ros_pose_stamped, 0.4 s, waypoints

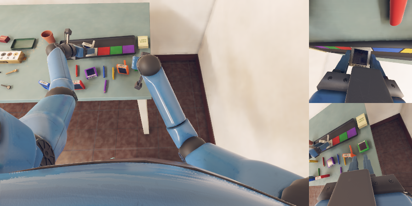R 581 144 150, 64 30 -71, 16 -95 -26, 20. L 730 494 38, 75 -18 -64, 24 97 0, 59. Camera 92 9 733, 45 7 -89, 15 -99 0
right_pose: {position: {x: 0.5813, y: 0.1438, z: 0.1500}, orientation: {x: -0.925, y: -0.029, z: -0.349, w: 0.149}}
right_gripper: {position: 0.0196}
left_pose: {position: {x: 0.7305, y: 0.4941, z: 0.0384}, orientation: {x: 0.108, y: 0.898, z: -0.051, w: 0.424}}
left_gripper: {position: 0.0594}

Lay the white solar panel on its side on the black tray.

right_pose: {position: {x: 0.5813, y: 0.1438, z: 0.1499}, orientation: {x: -0.925, y: -0.029, z: -0.349, w: 0.149}}
left_pose: {position: {x: 0.7308, y: 0.4942, z: 0.0370}, orientation: {x: 0.108, y: 0.900, z: -0.052, w: 0.420}}
left_gripper: {position: 0.0744}
